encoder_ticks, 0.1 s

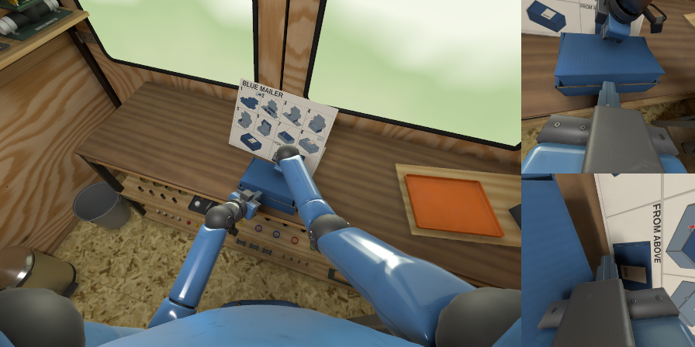R joints -14 31 52 -8 -56 -47, 698 -91 44, 47 -1 -88, 79 -43 43, 0. L joints -20 -9 105 18 -45 -23, 508 10 113, 65 -47 -59, -59 -81 0, 0. Torso joints 706. Base. Head 0 56. Camera 100 1 860, 56 0 -83, 0 -100 0
1891,2401,2634,1954,1415,1509,0,1825,1947,3248,2257,1531,1787,0,706,0,0,2048,2048,2685

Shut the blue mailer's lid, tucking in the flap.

1894,2401,2613,1947,1447,1513,0,1795,1958,3288,2160,1500,1910,0,705,0,0,2048,2048,2685
